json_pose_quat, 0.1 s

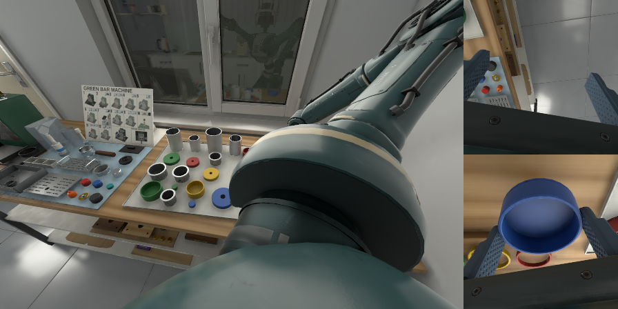R 138 -620 76, 15 -22 -96, 81 59 -1, 85. L 480 31 352, 0 0 -100, 0 100 0, 110. Base. Head -60 40. Camera 72 -74 517, 38 -66 -64, -87 -50 0
{"right": {"position": [0.138, -0.620, 0.076], "rotation": [0.118, 0.449, 0.884, -0.064], "gripper": 0.085}, "left": {"position": [0.480, 0.031, 0.352], "rotation": [0.000, 0.000, -1.000, 0.000], "gripper": 0.110}, "base": [0.000, 0.000, 0.000], "head": [-1.046, 0.699]}

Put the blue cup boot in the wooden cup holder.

{"right": {"position": [0.097, -0.662, 0.079], "rotation": [0.112, 0.517, 0.845, -0.073], "gripper": 0.074}}
